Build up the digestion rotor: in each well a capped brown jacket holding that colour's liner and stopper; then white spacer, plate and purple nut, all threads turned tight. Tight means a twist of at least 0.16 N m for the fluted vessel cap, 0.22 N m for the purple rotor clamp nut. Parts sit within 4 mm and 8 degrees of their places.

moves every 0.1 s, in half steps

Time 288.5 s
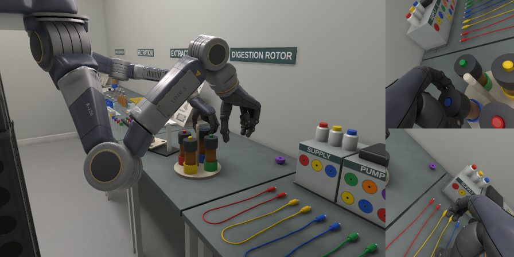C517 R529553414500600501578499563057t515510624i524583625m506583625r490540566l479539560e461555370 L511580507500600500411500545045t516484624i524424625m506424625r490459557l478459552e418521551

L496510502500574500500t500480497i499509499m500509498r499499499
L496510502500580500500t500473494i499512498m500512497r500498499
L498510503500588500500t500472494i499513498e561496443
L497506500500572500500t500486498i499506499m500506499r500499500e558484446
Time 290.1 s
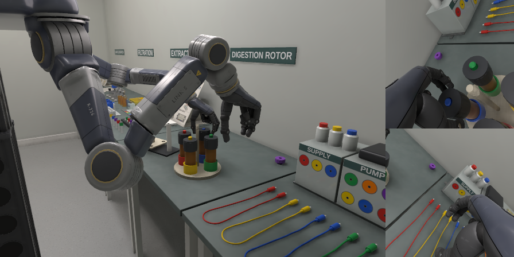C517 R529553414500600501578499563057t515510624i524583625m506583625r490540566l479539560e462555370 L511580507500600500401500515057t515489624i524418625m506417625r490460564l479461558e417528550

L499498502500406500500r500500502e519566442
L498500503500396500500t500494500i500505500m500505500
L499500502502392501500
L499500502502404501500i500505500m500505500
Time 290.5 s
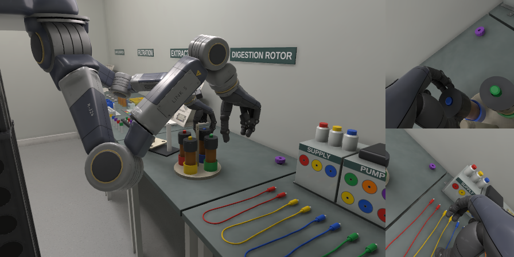C517 R529553414500600500578499563057t515510624i524583625m506583625r490540566l479539560e462555370 L511579507500600499422500437049t515485624i524422625m506421625r490460566l478461559e423537537

L497500500503444500500t500501500i500504500m500505500
L496502502502480501500t500490499i499504500m500504499r500500499
L495508504t502473494i499511498m500511497r500500497l501500498e504494498
L495512504502514501500t504459487i498517496m500517494
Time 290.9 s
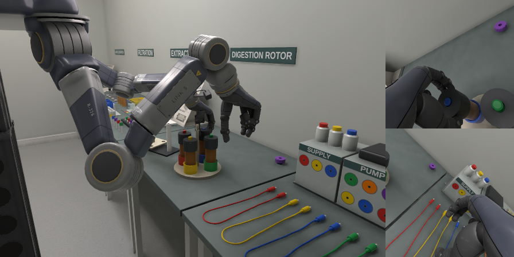C517 R529553414500600501578499563057t515510624i524583625m506583625r490540566l479539560e462555370 L511580507501600500432500426044t515483624i524424625m506423625r490460564l479461558e428536532

L496512502502556501500t504462489m500517495r500500497l501500497
L496512499499592502500t503464489i498518496m500518495r500500497e447506560
L495512504499606502500t502467491i499516497m500516496r500500497l500500498e445498563
L496512505499604502500t501474494i499513498m500513497r500500497l500500498e458482556
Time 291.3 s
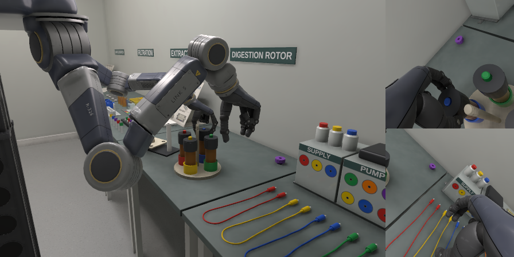C517 R528553414500600501578499563057t515510624i524583625m506583625r490540566l479539560e462555370 L511580507500600500402500483043t516483624i524425625m506423624r490460561l479460555e419536542

L496512502499594502500t501478496i499510499m500510498r500500497l500500498e474476541
L496512502500584500500t500482497i499508499m499508499l500499498
L496512505500580500500t500486498i499506499m500507499r500499498l500499498
L496510505500580500500t500486498m500506499l500499498
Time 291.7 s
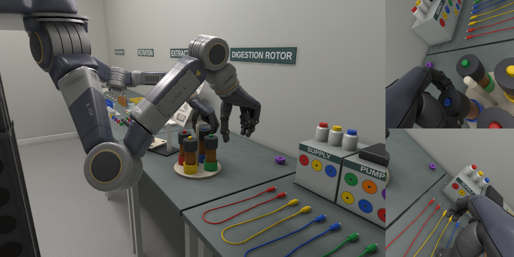C517 R529553414500600501578499563057t515510624i524583625m506583625r490540566l479539560e462555370 L511580507500600500410500544045t516484624i524424625m506423625r491459558l479460553e416532548

L498510503500580500500t500483497i499507499m500507499
L498510503499584502500t500477496i499510499m500510498r499499499l500499499
L498510503499592502500t500475495i499512499m500511498
L496508502500584500500t500483497i499508499m500508498
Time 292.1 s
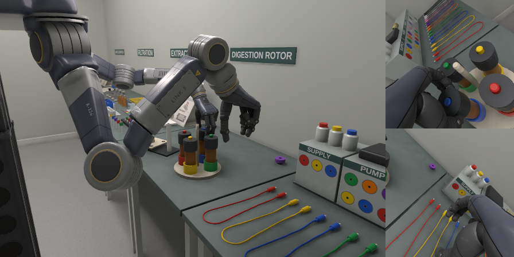C517 R529553414500600500578499563057t515510624i524583625m506583625r490540566l479539560e462555370 L511580507500600500453500588044t516483624i524424625m506423625r490459557l478458551e425529542

L496502499498550499500t500497500i500502500m500502500r501500500
L497496500t500502500i500499500m500499500r501501501l500501500
L496496502t500503500i500497500m500498500
Lt499503500i500496500m500496500
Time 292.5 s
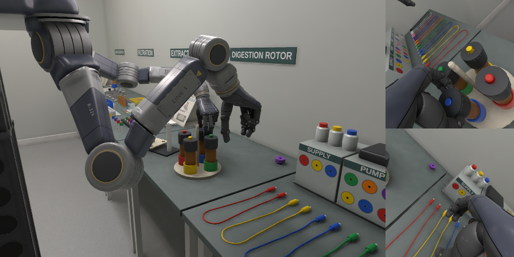C517 R529553414500600500578500563057t515510624i524583625m506583625r490540566l479539560e462555370 L511580507500600500466500594049t517486624i524422625m506421625r491459558l478459551e429526538

Lt499504500i500496500m500496500
Ll501500501
Lr499500503l501501503
L497498500500488500500i500499500r500501504e493500510
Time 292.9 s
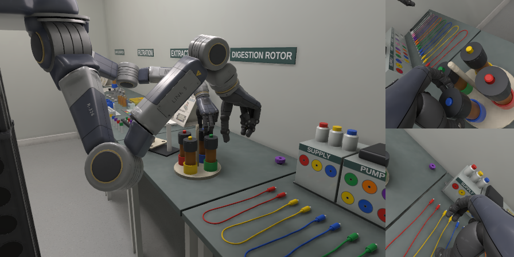C517 R529553414500600501578499563057t515510624i524583625m506583625r490540566l479539560e462555370 L511580507500600500465500594056t516489624i524418625m506418625r490460559l479460553e429526538

L496500502502452501500t499500500l500501506
L496500502502420501500r500500505
L494498501500410500500
L497498498498412499500i500499500r499499503l500500502e454534518
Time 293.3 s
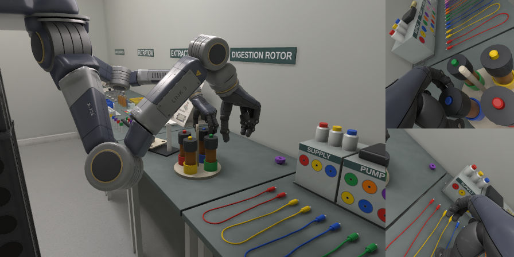C517 R529553414500600501578499563057t515510624i524583625m506583625r490540566l479539560e462555370 L511580507499600501425499567056t515489624i524418625m506418625r491460564l478461558e419530546

L498498496500412497500e467556487
L500498497500410497500r500500501e480572460
L499498502500406500500e496558452
L496500502500402503500
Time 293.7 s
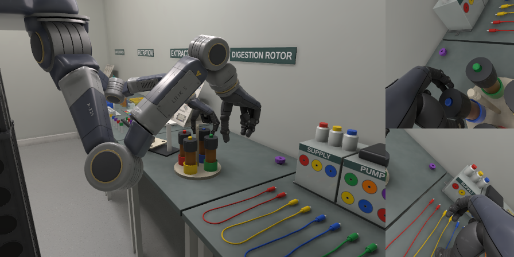C517 R529553414500600501578499563057t515510624i524583625m506583625r490540566l479539560e461555370 L511580507500600499400500497057t515489624i524417625m506418625r490460566l478461559e414543540

L497500500502396501500t500496500i500504500m500503500
L499500502502392501500t500495500i500505500m500505500
L497500500502396501500t500495500i500505500e560486437
L497500500503430500500t500496500i500505500m500505500
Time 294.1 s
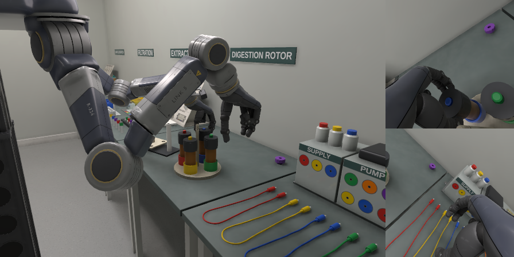C517 R529553414500600500578499563057t515510624i524583625m506583625r490540566l479539560e462555370 L511580507500600499425500434049t515486624i524422625m506422625r490460566l478461559e423544529

L497500500503472500500t500496500i499502500m500502500
L495508504t502480497i499509499m500508498r500500498l501500498
L495516504499504502500t504465491i498515497m499515496r500500497
L496516502499540502500t505461488i498518496m499518495r500500497l501500497
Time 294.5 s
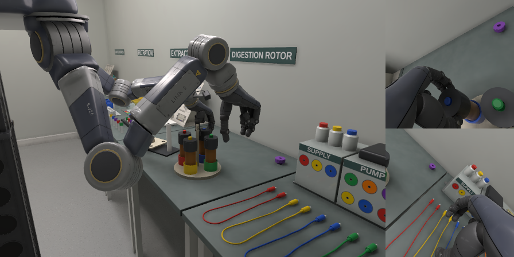C517 R528553414500600501578499563057t515510624i524583625m506583625r490540566l479539560e461555370 L512580507501600500429501429044t515483624i524424625m506424625r490460564l479461558e425543527

L496514502500584503500t504463489i498519496m499518495r500500497e453514552
L496514502500604503500t503467491i499517497m500516496r500500497l501500498e447506560
L496514502500606503500t501472493i499514498m500513497r500500497l501500498e456498552
L496514502499602502500t500478495i499511498m500510498r500500497l500500498e471490541
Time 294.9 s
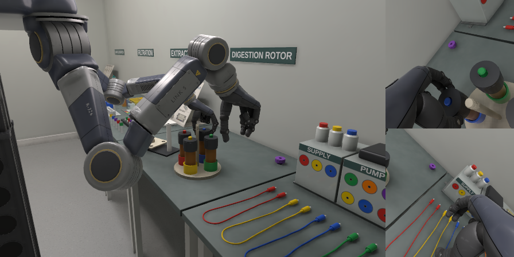C517 R528553414500600501578499563057t515510624i524583625m506583625r490540566l479539560e462555370 L511580507500600500400500496044t516483624i524424625m506424625r490460560l480461555e416544538

L495514504499594502500t499483497i499508499m500507499l500500498e487484530
L495514504499590502500t499487498i499506499m501506499r500499497l500500498
L495514504500590503500t499487498m501505499l500499498e520468510
L495512504502590501500t499486498m500506499e537464498
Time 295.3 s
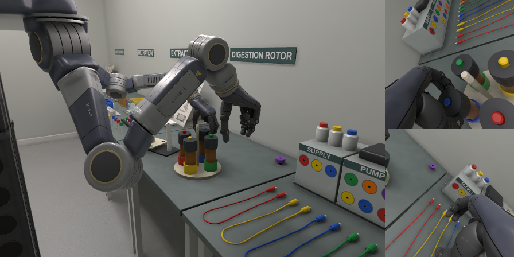C517 R529553414500600501578499563057t515510624i524583625m506583625r490540566l479539560e462555370 L511581507500600501419499559045t515484624i524424625m506424625r491459557l479460552e416539542

L496512505499592502500t500480497i499509499m500509499r499499499l500499499e551462479
L496512505499594502500t500475495i499512498m500511498l500499499
L496506502500576500500t500487498i500506499m500506499r500499500
L494500501500538500500t500501500i500501500m500501500r501501500l500501500
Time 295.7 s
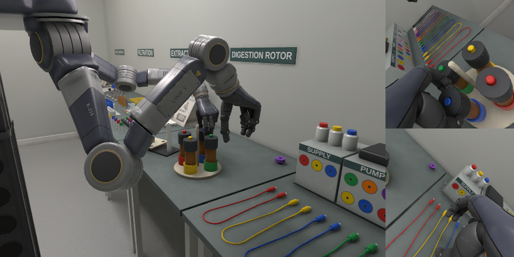C517 R529553414500600501578499563057t515510624i524583625m506583625r490540566l479539560e462555370 L512580507500600500464500593045t516484624i524424625m506423625r490459557l478459551e428530537

L496498502499512502500t500502500i500498500m500499500l500501501
L496498502t500503500i499497500m500497500
L496498502500480500500t500503500i500496500m500496500
L496500499502440501500t500504500i500496500m500496500
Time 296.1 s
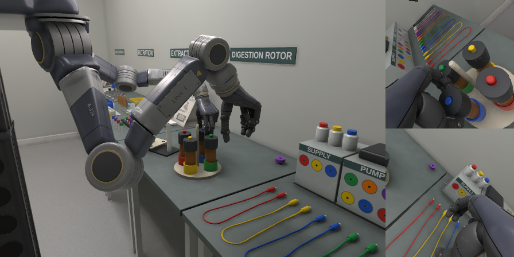C517 R529553414500600500578500563057t515510624i524583625m506583625r490540566l479539560e462555370 L511580507499600500455499589053t516488624i524420625m507420625r491460557l478460552e428530537

L496500499500412500500m500498500
L495498496500404497500m500499500r500500501l501500501e440562510
L497496498498402499500t499500500m500499500r499500504l501501502e454574475
L498496499500402500500r499500507l501501505
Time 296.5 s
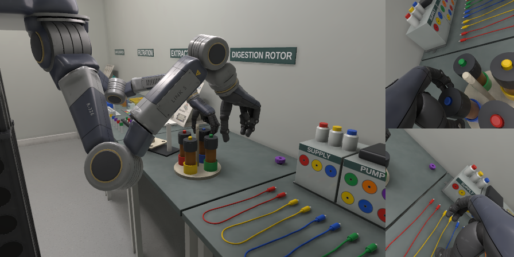C517 R529553414500600500578499563057t515510624i524583625m506583625r490540566l479539560e461555370 L511580507500600499407500538057t515490624i524418625m507418625r490460559l479461554e415543539

L497498500500402500500i500499500
L500500500500400500500r500500504
L499500502502398501500t500498500i500501500r500500503l500500503
L497500500502394501500t500494500i500505500m500505500
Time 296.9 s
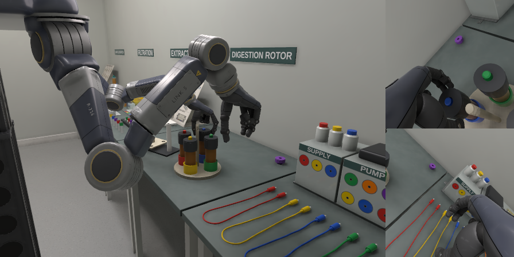C517 R529553414500600500578500563057t515510624i524583625m506583625r490540566l479539560e462555370 L511580507500600499407500464056t515489624i524418625m507418625r490460565l479461559e416549532

L497500500502392501500
L497498500503418500500t500495500i500505500
L497498500503462500500t500496500i500504500m500504500
L497504500502490501500t501491499l500500499
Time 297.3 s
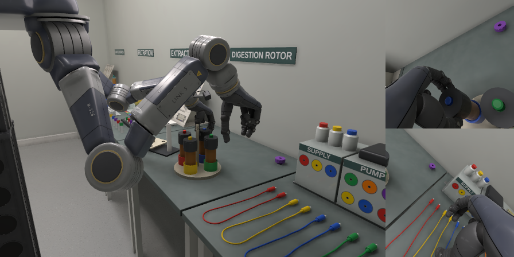C517 R529553414500600501578499563057t515510624i524583625m506583625r490540566l479539560e462555370 L511580507501600500433501426047t514485624i524423625m507423625r490460566l479461560e424548522

L496512502t503475495i499511499m499510498r500500497l500500498
L496514502499528502500t505461488i498518496m499517494l501500497
L497512500500574503500r500500497e459514544
L496512499500600503500t504465489i498519496m500517495r500500497l501499497e451512555
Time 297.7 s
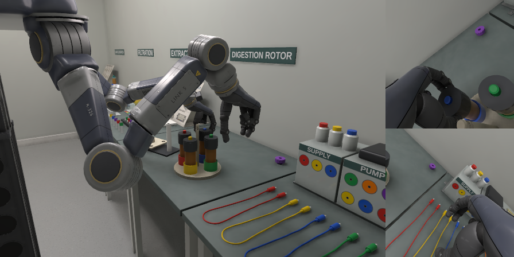C517 R528553414500600501578499563057t515510624i524583625m506583625r490540566l479539560e462555370 L511581507500600500412501453043t515482624i524423625m506424624r490460563l479461557e420549526

L494512501499606502500t503468492i498517497m500515497r500500497e456504552
L496510502499606502500t502474494i499514498m500512498r500500497l500500498
L497510500499602502500t502478495i499511498m500509498r500500497l500500498
L496510499499598502500t501485498i499508499m500506499l500500498
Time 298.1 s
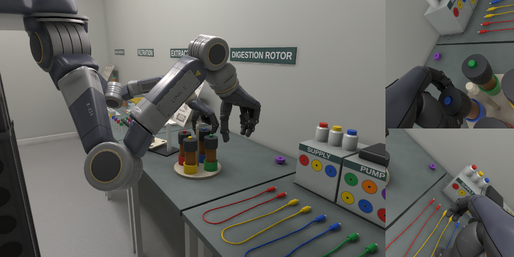C517 R529553414500600500578499563057t515510624i524583625m506583625r490540566l479539560e462555370 L511581507500600500404500526044t515483624i524423625m506424625r490460559l479460553e414547536

L496510499499598502500t500489499i499506500m500504500r500499498l500499498
L496510499500598500500t500490499e541454509
L496510502500598500500t500487498r500499499l500499499e558444493
L496510502499596502500t500484498i500508499m501506499
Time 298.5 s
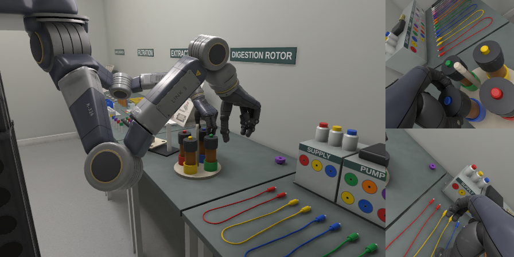C517 R529553414500600501578499563057t515510624i524583625m506583625r490540566l479539560e462555370 L512581507500600501445500583045t515484624i523423626m506424625r491459557l478459552e422538538

L496504499499572502500t500493499i500504499m500503499
L496496499500534500500t500501500i499500500m499500500
L494494501500510500500t500502500i499498500m499498500
Lt500503500i500497500m500497500
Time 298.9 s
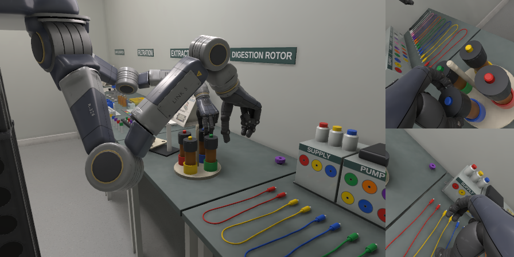C517 R529553414500600500578500563057t515510624i524583625m506583625r490540566l479539560e462555370 L511581507500600500466499594049t515486624i523421626m505422625r491459557l478459552e429531534

L496496502500476500500t500504500i500496500m500496500
L497498500500438500500t500504500i500496500m501495500r500500502l500501502
L496500499500412500500r500500504l501503503e436564519
L495498496498404499500t500501500r500501503l500501505e441580485
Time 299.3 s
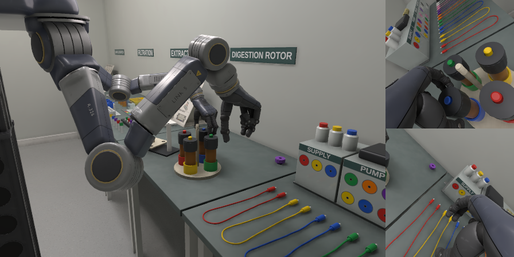C517 R529553414500600500578499563057t515510624i524583625m506583625r490540566l479539560e462555370 L511581507499600500426499567057t515490624i523417625m506417625r491459560l479461554e420540538

L497496498498400499500r499499504l500500503e455576461
L499498502500398500500r499500504l500500502
L500498500502400501500l500500502
L498500499502396501500r500500502
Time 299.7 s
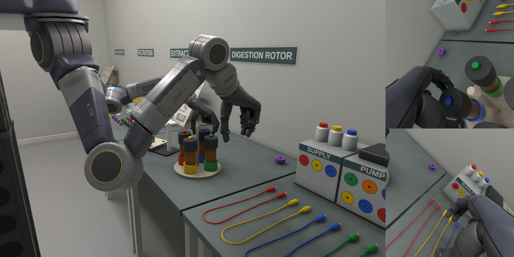C517 R529553414500600501578499563057t515510624i524583625m506583625r490540566l479539560e462555370 L511580507499600499400499498058t515490624i523417625m506417625r490459564l478461558e413552530

L498500499503392500500t500496500i501503500m500503500r500500502l501500502
L498500499503390500500t500495500i501505500m500505500
L496500499502394501500t500495500i500505500m500505500
L497498500502430501500t500496500i500505500m500505500
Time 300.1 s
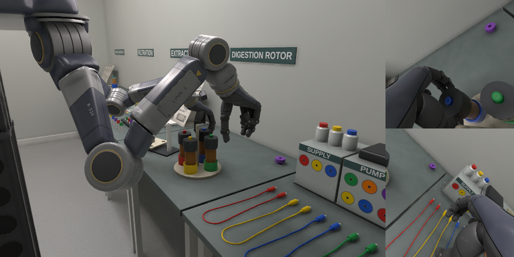C517 R529553414500600500578499563057t515510624i524583625m506583625r490540566l479539560e462555370 L511580507500600499425500434050t515486624i524421626m506421625r490459566l479461559e421552519

Lt500496500i500504500m500504500
L497500500502496501500t501494500
L494500501500500500500t502478496i499509498m500509497r500500498l500499498
Lt504463490i498516496m500515495r500500497l500500497
